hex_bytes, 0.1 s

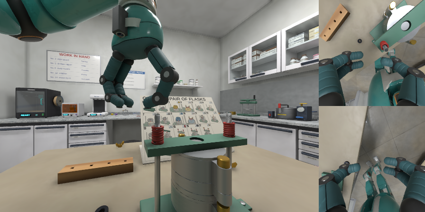R 390 87 113, 0 100 1, 56 1 -83, 48, tips 0 -33 130, 12 33 131, -12 32 131. L -40 4 176, -3 100 3, 87 4 -49, 35, tips 0 27 129, 12 -25 131, -12 -25 131. Base. Head 21 0. Camera 214, 0 0 100, 100 0 0

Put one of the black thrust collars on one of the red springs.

8008008008008008009EC8008008008008008008008008007C574790E7ED8017F5B81800800800800800800800800800800800800800800
